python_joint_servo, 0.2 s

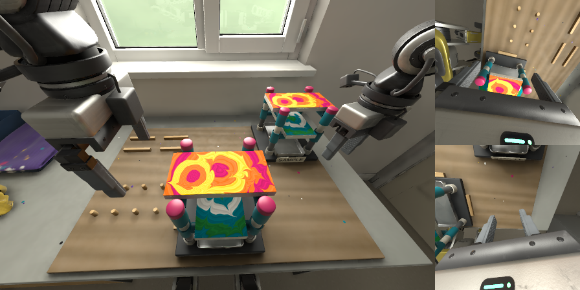R joints 100 74 -85 123 -79 101 -145, 345 -300 209, 0 0 -100, 26 -97 0, 50. L joints 118 45 -86 129 -60 96 -4, 285 136 276, 0 0 -100, 100 0 0, 110. Torso joints 368. Base. Head -2 45. Camera 121 -3 464, 71 -3 -71, -4 -100 0
right.servo_j([1.744, 1.296, -1.483, 2.147, -1.387, 1.757, -2.536])
right.gripper.move(0.050)
left.servo_j([2.058, 0.792, -1.506, 2.252, -1.045, 1.668, -0.071])
left.gripper.move(0.110)
torso.move(0.368)
base.move(0.000, 0.000, 0.000)
head.move(-0.037, 0.784)

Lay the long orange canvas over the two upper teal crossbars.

finish()
